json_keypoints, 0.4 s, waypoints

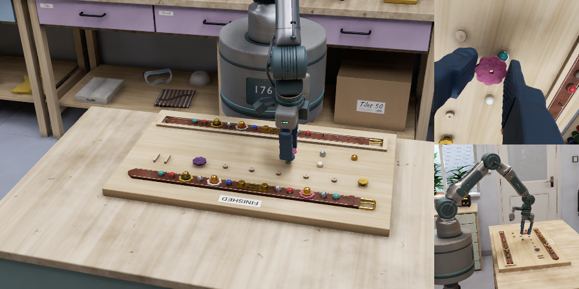R 547 65 79, -20 3 -98, -97 15 20, 33. Camera 1890 63 888, -85 -11 -51, -11 99 -3
{"arm": {"points": [570.7, 61.2, 196.4, 572.9, 61.1, 73.5, 521.2, 69.4, 84.2]}}

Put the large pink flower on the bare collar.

{"arm": {"points": [471.0, 136.0, 196.9, 471.2, 136.4, 74.3, 422.8, 144.1, 84.5]}}
